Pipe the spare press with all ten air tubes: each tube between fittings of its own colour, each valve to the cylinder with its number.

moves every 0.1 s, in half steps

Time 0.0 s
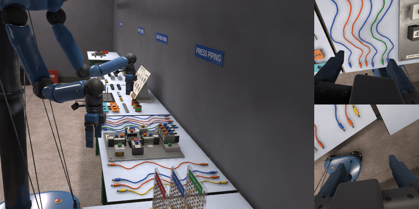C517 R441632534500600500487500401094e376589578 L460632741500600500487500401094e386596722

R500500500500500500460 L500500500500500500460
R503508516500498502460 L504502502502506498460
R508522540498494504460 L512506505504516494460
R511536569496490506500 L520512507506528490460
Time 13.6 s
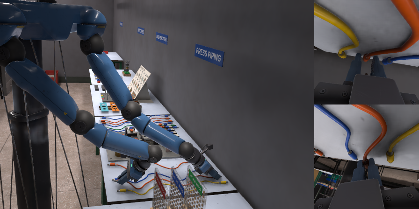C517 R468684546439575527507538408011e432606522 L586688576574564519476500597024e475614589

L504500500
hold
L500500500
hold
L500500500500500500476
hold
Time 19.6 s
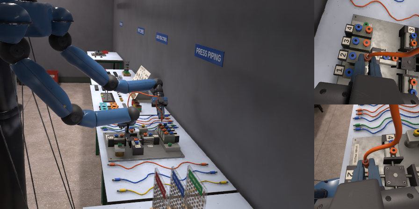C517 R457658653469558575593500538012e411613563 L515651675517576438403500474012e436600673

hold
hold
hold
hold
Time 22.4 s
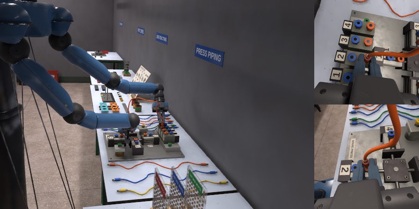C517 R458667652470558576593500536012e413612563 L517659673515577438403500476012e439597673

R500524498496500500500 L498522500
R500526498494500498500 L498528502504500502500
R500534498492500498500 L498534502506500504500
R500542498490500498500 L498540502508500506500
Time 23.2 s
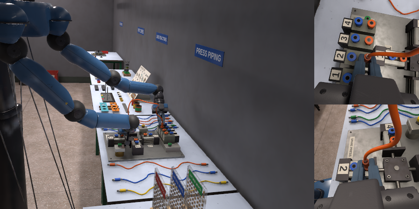C517 R458669652471559576593499536012e415609565 L517662673517578439403502476012e441594674

hold
R500528498492500500500 L498526502502502506500
R500514500496500502500 L498512502498502506500
R500502500498500502500 L498502500496500504500
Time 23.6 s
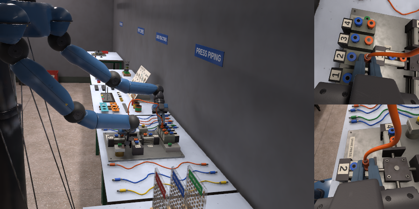C517 R458669652470558576593500536012e414611564 L517662674515577438403501477012e441595673

R500494500500500502500 L498492498498500502500
R500492500 L498490498
hold
hold
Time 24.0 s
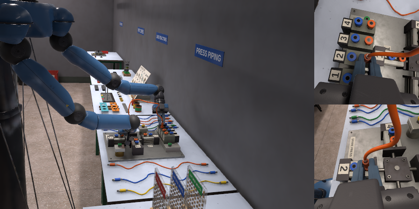C517 R459669652469558575593501537012e413612564 L517662674515577438403499476012e440597673

hold
hold
hold
R496498498500500500500 L496496498500500500500
hold
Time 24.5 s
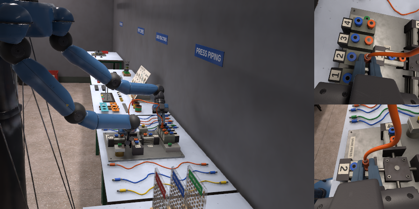C517 R458669652470559575593502537012e413611564 L517662674514577438403499476012e440597673

hold
hold
R498498498500500500500 L498496498500500500500
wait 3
R498498498500500500512 L498498498500500500512
hold
hold
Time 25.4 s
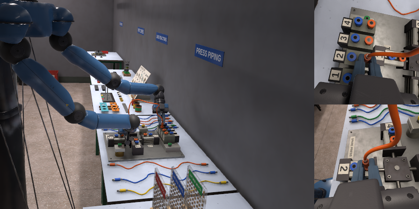C517 R458669652470559575593502536012e413611564 L517662673514578439403499476019e440597672

hold
hold
hold
R502496496502500500500 L498494506498500500500
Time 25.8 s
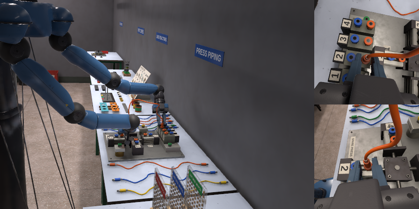C517 R458669651470559575593501536024e413611564 L517661673514578439403499477024e440597672

R511480478504500500500 L493472522496500498500
R520460455 L490450540496500498500
R525442437 L486438553
R529430425 L483432561
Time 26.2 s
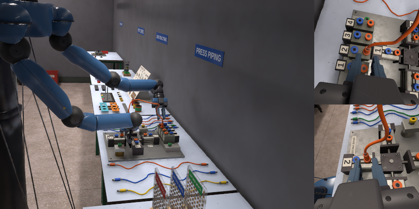C517 R462661643470558576593501536024e412615558 L515652681515576437403500476024e439595677

R531426421 L481434563
R519432433498502506500 L486442557502502498500
R475448467491516526500 L501462534510506492500
R432466503482528547500 L518482507519512485500
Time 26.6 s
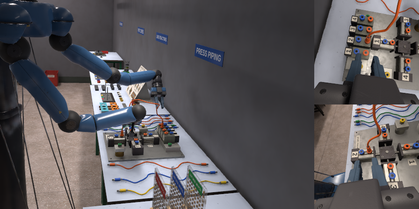C517 R464646629470558576595509531024e409618551 L513640693516578439402503478024e438592682

R409470526475536563500 L524490489525518479500
R406466538469540571500 L525490483527522477500
R420460547467540575500 L521488479527524481500
R436452551465536575500 L519484481527526483500
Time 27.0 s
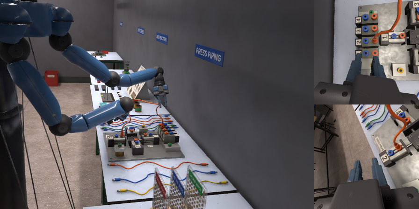C517 R445639637462556574581559496024e401622553 L518638690521586452402522497024e438596676

R448446548463532574500 L519482483525528485500
R454444542463530574500 L521480485523528487500
R455446526463528574500 L525480485523526487500
R454452510461526574500 L531482485525526483500
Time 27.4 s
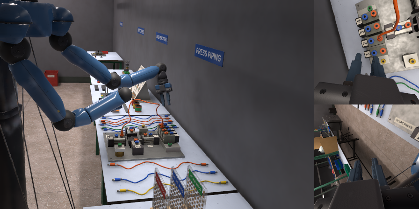C517 R434627646448550569532586461024e403619559 L523634686522591464407531522024e440597671

R454472494457524572500 L541494484527528479500
R461498482453522564500 L547510484527526477500
R479524481458518546500 L545524484523518479500
R495536488469512527500 L535530487519512483500
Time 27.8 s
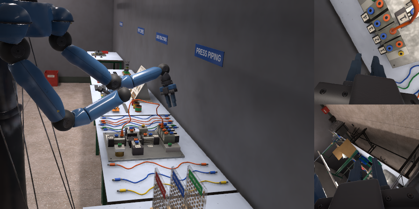C517 R426626644437545563484573433024e402619559 L532635683531592477419538545024e442598666

R500526494483506513500 L518520493511506488500
hold
hold
hold
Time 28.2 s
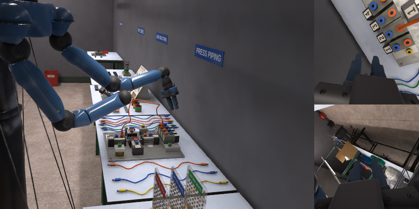C517 R426629643436545562478566429024e402619559 L535638682535592481423540549024e441600664

hold
L500500500
R502498500 L502500500
hold
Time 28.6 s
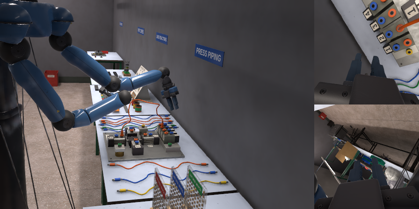C517 R427629643436545562478567429024e402619559 L535638682535591481423540549024e441599664

L500500498
hold
hold
R500500498
B500502500
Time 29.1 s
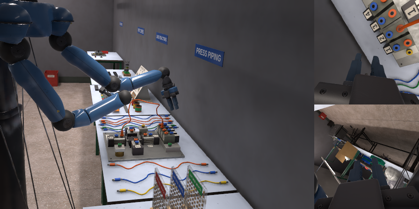C517 R427629643436545562478567429024e402619559 L535638681535591480423540549024e441600664

B499506500
B498512500
B497518499
B496525499
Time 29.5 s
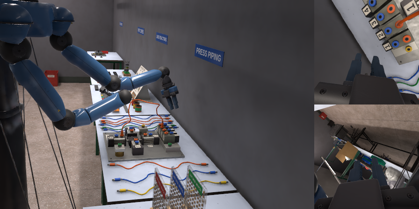C517 R426629647436545562478567429024e402619564 L535638685535592481423540549024e441600669

B496530499
B495534499
B494538499
B493542499
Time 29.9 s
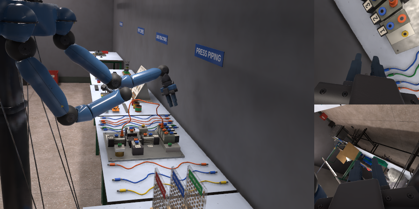C517 R426629663436545562478567429024e401619579 L534638701535592480423540549024e440600684

B493545499
B493547499
B493548499
B493550499
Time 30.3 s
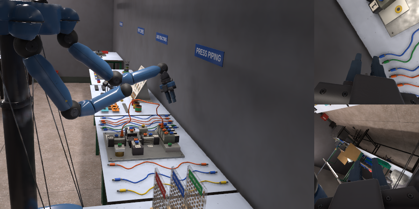C517 R425629683436545562478567429024e400619600 L533638721535591480423540549024e439600704

B493550499
B493549498
B492548498
B492547499
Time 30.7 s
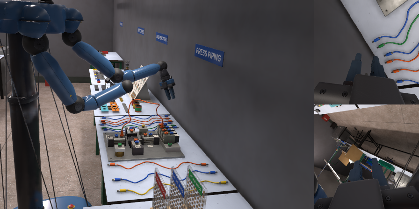C517 R424629706437545563478567429024e399619622 L533638743535591480423540550024e439600726

B493544499
B494540499
B495536499
B496532499
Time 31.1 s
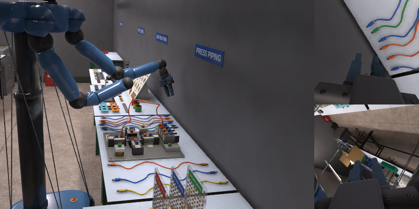C517 R423629724437546563477566429024e398619640 L532638761535591480423541550024e438599745

R500498496 B496527499
B496522499
B497516500
B499510500
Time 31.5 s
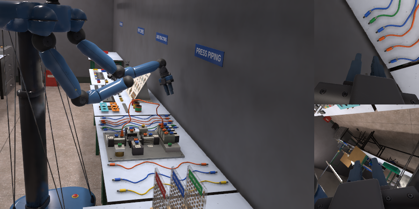C517 R423629734437546563477566429024e397619650 L532638771535591480423540550024e438599755

hold
hold
hold
hold
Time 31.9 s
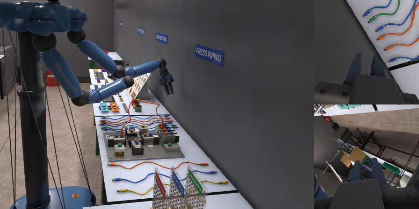C517 R423629735437545563477567429024e398619651 L532638771535592480423540550024e438599756

hold
hold
hold
hold
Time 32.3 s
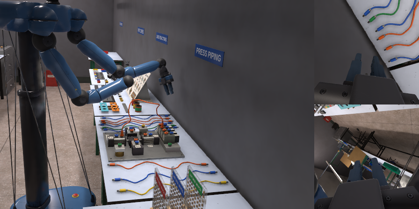C517 R423629735437546563477567429024e398619651 L532638772535591480423540550024e438600756

L500498498
hold
R500502500 L500500498
R506526502490502502500 L506516496504502492500
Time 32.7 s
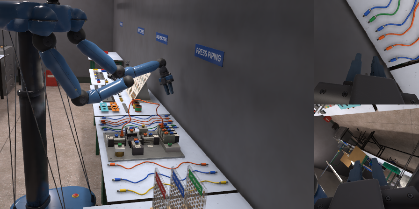C517 R423629735437545563477567429024e398619651 L532638771535591480423540550024e438599756

R516558505476506503500 L514536491511504486500
R528588505468504501500 L521556483515506483500
R538610502462500496500 L523568479517506479500
R538620490460494488500 L517576475517504477500
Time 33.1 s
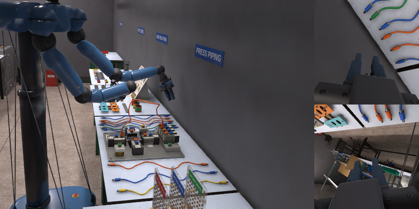C517 R429648736438558552475549416024e402615656 L536649768546588487431545557024e433606751

R535620477459486482500 L511578474517504479500
R528608463459478480500 L501576472515504479500
R520592449461470480500 L493572474515504481500
R513574434463464482500 L487566473515502483500
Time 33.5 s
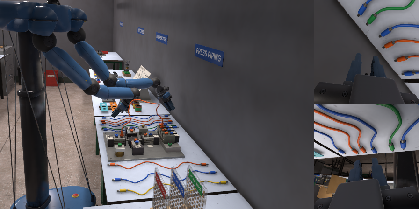C517 R435672728440577521495523403024e411604666 L537667762559581495440547565024e425614745

R509556428467460485500 L485560473513502483500
R505534436472464489500 L485548477511502486500
R504516450480474493500 L489532485506502490500
R501508472490486498500 L494516492
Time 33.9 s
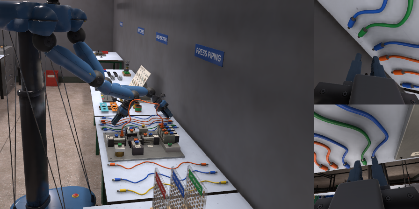C517 R436680714445583489522502402024e415595673 L534677757567574500446548569024e418619741

hold
hold
hold
R500498500498500500500
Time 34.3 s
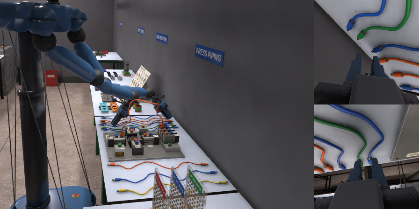C517 R436681713446583487524501403024e416594673 L534678757568574500447548569024e417619741

R492504498 L498498500
R474514491498500502500
R459524482498500504500 L498500500502500500500
R457526480500498504500
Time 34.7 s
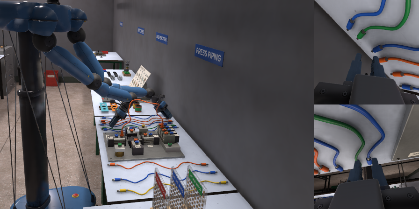C517 R431684711444582486524499403024e411601670 L534678757568574501447548570024e417619741

R463524484500500504500
R476518491
R488512495
R494508498
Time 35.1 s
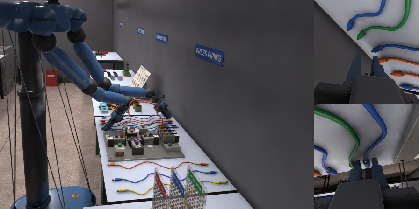C517 R426688709443581486524500403024e407606667 L534678757568574501447548570024e417619740

R496504500
hold
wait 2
R498502500500498500476
hold
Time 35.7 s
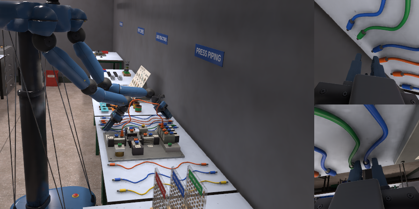C517 R425688709443581485525500403024e407606667 L534678757568574501447548570024e417619741

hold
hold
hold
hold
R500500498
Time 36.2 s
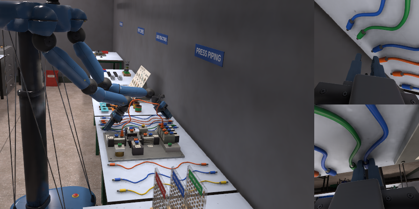C517 R425688709443581485525500403012e407606668 L534678757568574501447548570024e417619741

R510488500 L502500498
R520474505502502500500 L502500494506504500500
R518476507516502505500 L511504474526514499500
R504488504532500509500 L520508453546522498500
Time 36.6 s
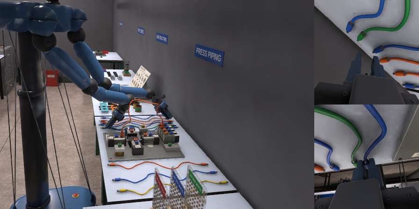C517 R428685710442581490524505403013e408607666 L535679755568573504451542576024e418619739

R494496500538500512500 L523508437556528496500
R490496494538500512500 L521504431558532497500
R490496494532500507500 L517500441548530496500
R492498496522500505500 L510498458534522495500
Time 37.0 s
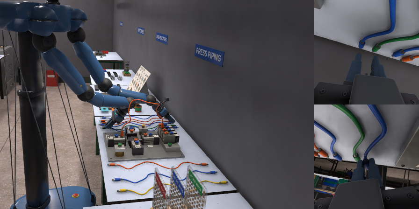C517 R427684709437577511523533408012e403614656 L539680741573567517471507596024e420618731

R494498498512500503500 L505500480516512497500
L500502494
L500500500500500500500
hold
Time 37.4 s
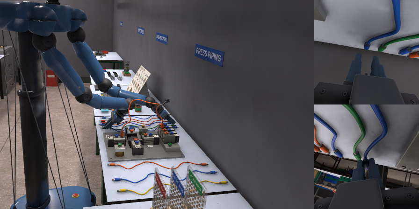C517 R426684709436575515523538410012e402616654 L540680738574564518476500597024e420618730

R500500500 L500498500
R500500500498500500500 L500498502498498500500
R508498504490502496500 L495498520482488501500
R516496511478504491500 L488496542462476502500
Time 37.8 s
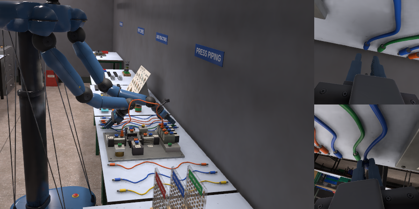C517 R427684709437576513522535409012e403615655 L540680740573566517472505596024e420618731

R519492513467504487500 L482494557444468506500
R520490509461504482500 L477490563432464505500
R506490492462500488500 L480490549444472504500
R491488478470498501500 L485492527464484500500
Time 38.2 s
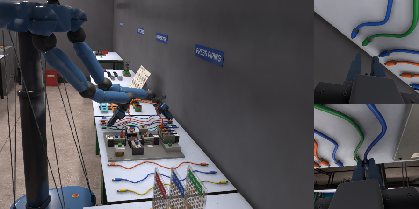C517 R430682710444583493523507403012e406610663 L536678752568573503451542576024e418619738

R489490478482498503500 L494494510482492501500
R496496490
L500500498500500500500
hold
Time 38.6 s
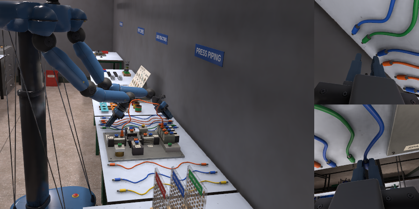C517 R429681707443581486523499403012e406609665 L535678753568574500448548570024e418619739

hold
hold
R498500500
R498500500 L498498500
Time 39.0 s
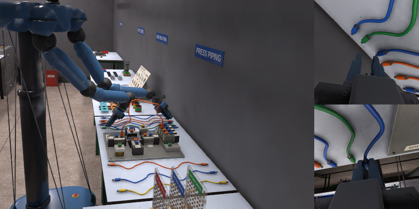C517 R429681707443581486523499403012e406609665 L535678753568574500448548570024e418619739

hold
hold
hold
B499503502
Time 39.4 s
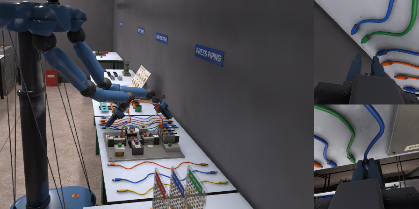C517 R429681707443581486523499403012e406609665 L534678754568574500448548570024e417619739

B499507504
L500500502 B499508504
hold
R500500502
